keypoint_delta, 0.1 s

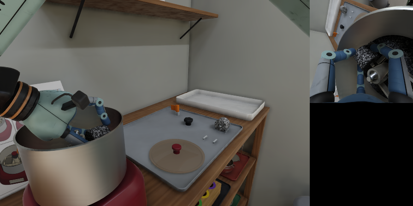R -128 186 345, 54 64 55, -45 77 -45, 47, tips 0 -23 143, 32 14 146, -33 15 146. Base. Camera 385, -1 33 95, 100 2 0

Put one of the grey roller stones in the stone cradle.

R500509500493511493507489507t500507497i469492488m531491487 B500500500
